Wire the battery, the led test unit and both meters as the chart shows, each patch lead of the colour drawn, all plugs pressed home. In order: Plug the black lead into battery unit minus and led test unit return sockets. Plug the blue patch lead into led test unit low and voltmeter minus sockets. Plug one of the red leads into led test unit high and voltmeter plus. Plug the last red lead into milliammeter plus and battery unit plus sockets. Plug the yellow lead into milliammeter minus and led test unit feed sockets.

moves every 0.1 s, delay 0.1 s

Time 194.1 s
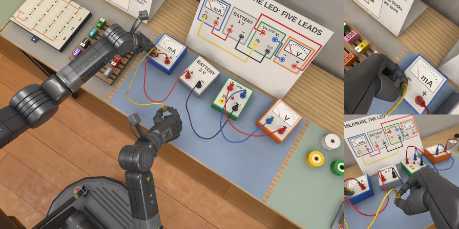C574 R491731318484571569597500522000t515537624i516557625m507545563r490543556l478542551e481729207 L479751381563576485539453421000t502465623i521450624m507455562r490457556l478459551e403697311

L499495496t501503500i500497500
L500495496t507509501i499489501m500501504r500501504l500500502
L500495496t509510501i497483501m500501506l500501503
Lt509507501i496482500m500500507r500502507l501502506
Li496492501m500500506
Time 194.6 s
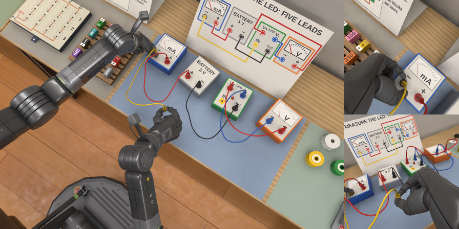C574 R491730318484571569597500522000t515537624i516557625m507545563r490543556l478542551e481729207 L479749379563576486539453421016t511475624i518431625m507456568r490459560l478460555e402699310

L499498499t503501500i497499500m500500505r500499503l500500503
Lt502501500i498503500m500500504r500500502l500500502
Lr500500502
hold
Lr500501501l500500501
Lr500501501
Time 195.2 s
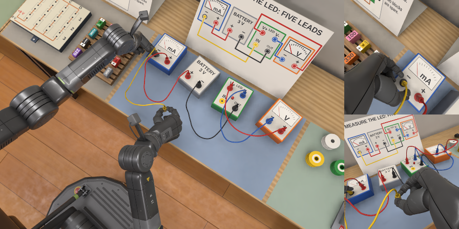C574 R491730318484571569597500522000t515537624i516557625m507545563r490543556l478542551e481729207 L479749379563576486539453421017t514476624i515431625m507456574r490460565l478461559e402699310

R500498499
R500492499500502500500e506494504 L497498499
R501484500500505500500e510489509 L494495498
R504473501500510500500e507486518 L488491497
R508466503500515499500e501486527 L481485496
R518466508500518499500e498484533 L473478493501501499500
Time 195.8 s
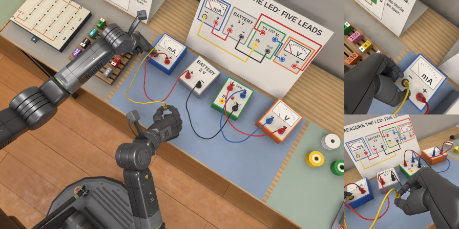C574 R492724318490571570599500513000t515537624i516557625m507545563r490543556l478542551e483724212 L476747379563576486539453421017t514476624i515431625m507456574r490460566l478461559e398704310

R529475512499520499500e497481534 L467471491502503499500e466527503
R540486516499520499500e498479531 L467464487505506498500e461522505
R547494519500521499500e498477530 L471460483507509497500e462518504
R548502519500521500500 L479463476510511496500e468517500
R544509517500520500500 L487469471511513496500
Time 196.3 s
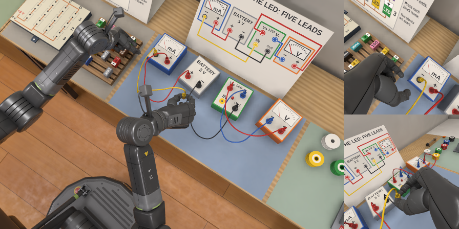C574 R510715326515572568598499480000t515537624i516557625m507545563r490543556l478542551e482714228 L462732373564575487531458415017t514476624i515431625m507456574r490460566l478461559e380715311

R533521513499518499500e493481524 L496479465512514496500
R523532509500516499500e496484518 L503488461512515495500
R514539504500511499500e500489510 L508496458512515495500
R510541500500507500500e503492504 L510498457513515495500
R510539497500503500500e504496500 L510500456513514495500
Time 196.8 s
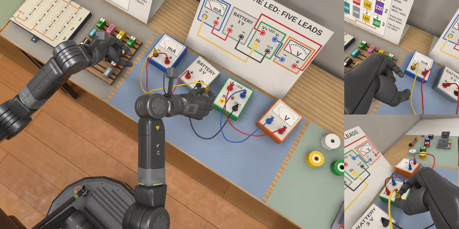C574 R524729332532572562590498456000t515537624i516557625m507545563r490543556l478542551e481707235 L462725356566574487507476403017t514476624i515431625m507456574r490460566l478461559e371725305

R512532495e503500497 L510500457513514495500
R516522492 L509500460512513495500
R518515489 L508500464511512495500
R519509488 L506500472508509497500
R516504489 L504499482505506498500
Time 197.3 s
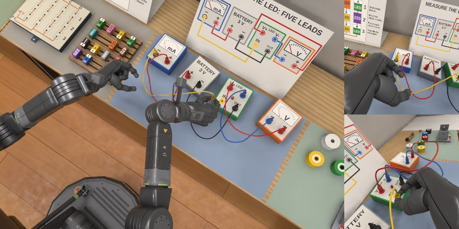C574 R531742329533572561589498454000t515537624i516557625m507545563r490543556l478542551e483708232 L467725337569571487485497401017t514476624i515431625m507456574r490460566l478461559e364731298

R512501492 L502499490
R507500495t504533484i507467482
R503499497 L500499499
hold
hold
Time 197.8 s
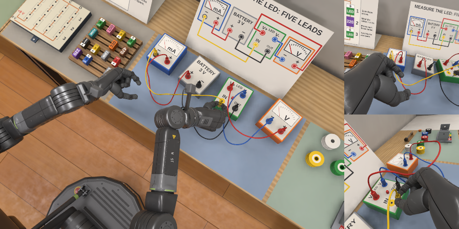C574 R536743326533572561589498454000t515537624i516557625m507545563r490543556l478542551e485708230 L468725334569571487481500402017t514476624i515431625m507456574r490460566l478461559e363732297

hold
hold
R501499502
R502499505501500500500
R503499509502500500500
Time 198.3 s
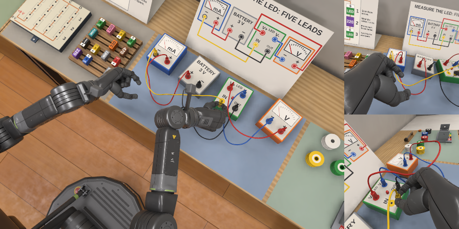C574 R536743327533572561589498454000t515537624i516557625m507545563r490543556l478542551e484707232 L468725334569571486481500402017t514476624i515431625m507456574r490460566l478461559e363732297

R504499511502500501500
R503499511502500501500
R503500508
R501502504
R502502501e500494504
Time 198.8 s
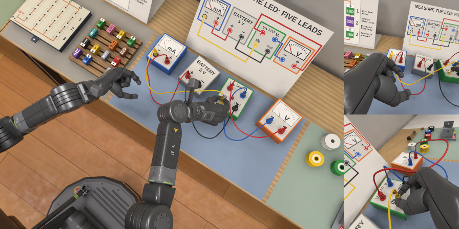C574 R537744332532571563589500454000t515537624i516557625m507545563r490543556l478542551e482704237 L468725334569571486481500402017t514476624i515431625m507456574r490460566l478461559e363732297

R503503500e502494503
R504504499e502493503
R504504499e500494504
R503503499e499494504
R501504499e499496503
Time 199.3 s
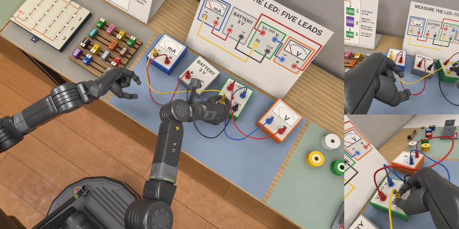C574 R539746332533571563589500454000t515537624i516557625m507545563r490543556l478542551e482701238 L468725334570571486481500402017t514476624i515431625m507456574r490460566l478461559e363731297

R499504498e500498502
R499503498e500500501
hold
hold
hold
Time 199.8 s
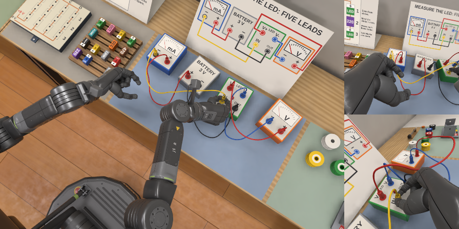C574 R539747332533570563589500454000t515537624i516557625m507545563r490543556l478542551e482700238 L467725334569571486481500402017t514476624i515431625m507456574r490460566l478461559e363732297

R499503499
R499506499
R499509498500500499500e497498503
R499509498499500498500e497497504
R499510497498500498500e495498505
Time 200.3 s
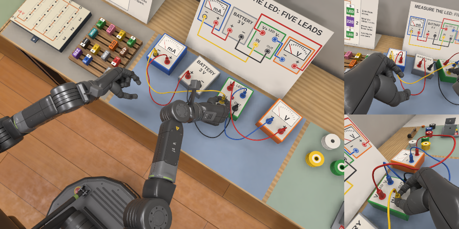C574 R539748332533570563589499454000t515537624i516557625m507545563r490543556l478542551e482700239 L468725334570571486481500402017t514476624i515431625m507456574r490460566l478461559e363731297

R498512498498500499500e493499506
R498513498498500499500e492500506
R499512498499500499500e493501506
R498513498499500499500e493500505
R498513498
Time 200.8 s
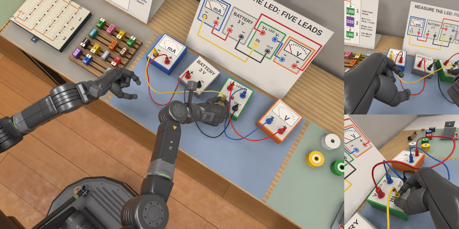C574 R539750332536569562589495454000t517537624i516557626m507545563r490543556l478542551e480699241 L467725334570571487481500402017t514476624i515431625m507456574r490460566l478461559e364731297

R498514498498500500500
R499515498
hold
hold
hold
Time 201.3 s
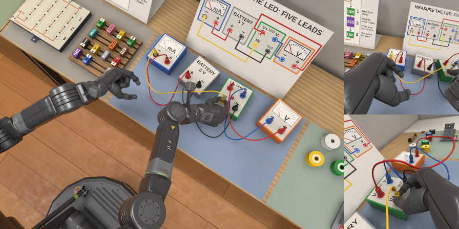C574 R539751332538569562589493454000t519538624i516558626m507545563r490543556l478542551e479698242 L467725333570571487481500402017t514476624i515431625m507456574r490460566l478461559e364732297

R500509498499501504500t500528486i506469484m500500501r500500501l500500501
R500505498500501505500t498514494i503483493m500498503r500499502
R501501499501500506500t497498499i500500498m499499507r500499505l501498505
R502498499502500505500t496492501i498506500r500498505l501498508e511495495
R501496499t496491501i498507500m500500504
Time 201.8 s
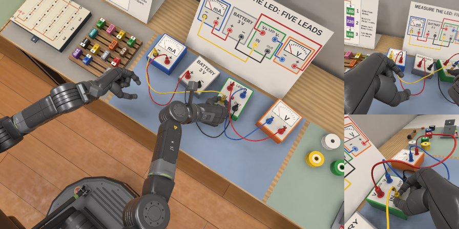C574 R539751332533570563589499454002t517534624i516560625m506543569r490542561l479540556e482698240 L468725334569571486481500402017t514476624i515431625m507456574r490460566l478461559e364732297

Rt497493501i498506501m500500502r500500502l500499504
R498497498500500501500t499498500i499502500m500500502r500500502
Rm500500502r500500502
R500498499i500499500m500500502r500500502
Rm500500502r500500502
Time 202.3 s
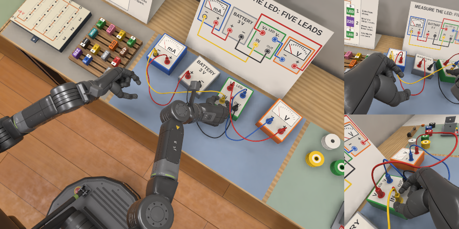C574 R539750332533571563589500454010t514529624i515565626m506543572r490541564l478539560e483697240 L467725334569571486481500402017t514476624i515431625m507456574r490460566l478461559e363732297

hold
Rr500499501
Rr500499501
Rt501499500i500502500 L499499498t500499500i500501500
R499497497t501496500i500504500 L495497497t501497500i501503500
R498495495 L489496494t501500500i500501500
R495489490t500498500 L477492490t501496499i501504499
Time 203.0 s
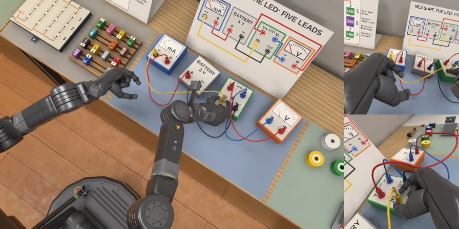C574 R539749332533571563589500454014t515526624i515567626m506543574r490540566l478539560e485697239 L466725333569571486481500402015t515474624i515432625m507456574r490460566l478461559e362732297

R493481485 L466489486t500500501i500499500
R491471481e531496474 L457486482t500496500i500504500e464501499
R490463478 L453485480t501491498i501510498m500500497r500500497l501500498
R490459474 L454485480t499502500i499498500m499500500r499500500l501500500
R492458470 L458487482500501500500t499505501r500500501
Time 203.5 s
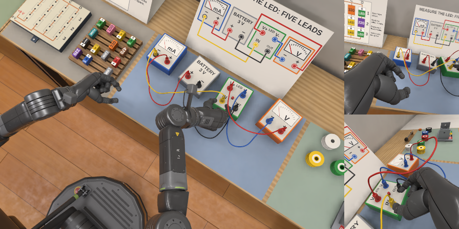C574 R535738324533570563589500454015t515525624i515568626m506543574r490540566l478539560e498696226 L448719326570571487482500402005t516468623i516439624m507456573r490460564l479461558e346733295

R493462464 L468490486m500500502
R493467459e525492464 L479493491
R493471458e523491465 L489496495
R494474462
R495479471
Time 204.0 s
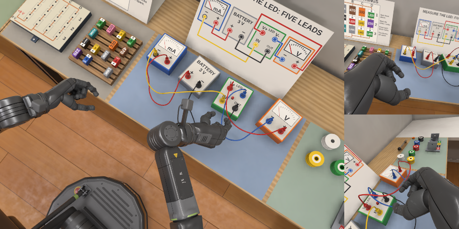C574 R532721306533570563589500454015t515525624i515568626m506543574r490540566l478539560e510692210 L436716321570571486481500402016t515475625i515432625m506456574r490460566l479461559e337732294

R497485481 L500498500
R498491491
R499496497
hold
hold
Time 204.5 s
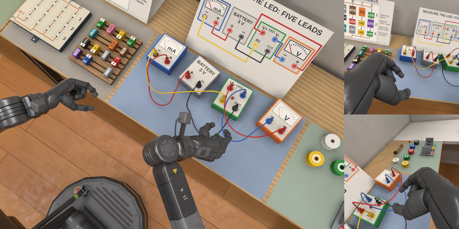C574 R530716300533570563589500454015t515525624i515568626m506543574r490540566l478539560e512691206 L437716321569571486481500402016t515475625i515432625m506456574r490460566l479461559e337732294

hold
hold
hold
hold
hold
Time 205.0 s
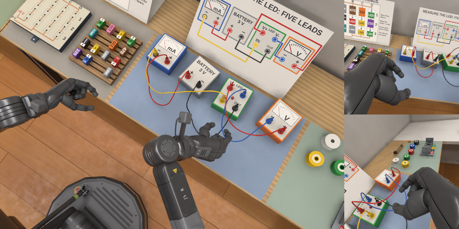C574 R531716300533570563589500454015t515525624i515568626m506543574r490540566l478539560e512691206 L437716321569571486481500402016t515475625i515432625m506456574r490460566l479461559e337732294

hold
hold
hold
hold
hold
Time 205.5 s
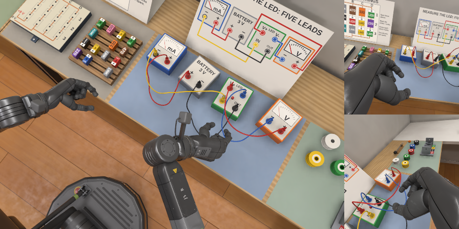C574 R531716300533570563589500454015t515525624i515568626m506543574r490540566l478539560e512691206 L437716321569571486481500402016t515475625i515432625m506456574r490460566l479461559e337732294

hold
hold
hold
hold
hold
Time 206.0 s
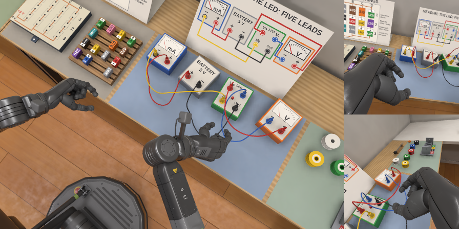C574 R531716300533570563589500454015t515525624i515568626m506543574r490540566l478539560e512691206 L437716321569571486481500402016t515475625i515432625m506456574r490460566l479461559e337732294

done
